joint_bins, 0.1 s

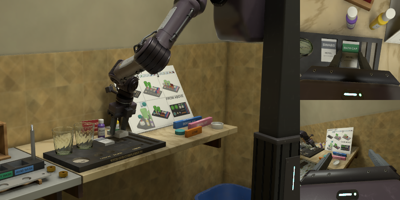R joints -27 80 -45 82 65 52 -95, 358 -406 1039, 70 71 -7, 71 -70 -3, 110. L joints -19 43 -1 98 -45 -47 -100, 392 386 859, 28 8 -96, 31 -95 1, 47. Torso joints 901. Base. Camera -1122 1030 1290, 87 -45 -18, -46 -89 0

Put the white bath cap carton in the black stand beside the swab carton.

128 128 128 128 128 128 128 255 128 128 128 127 128 128 128 104 128 128 128 128
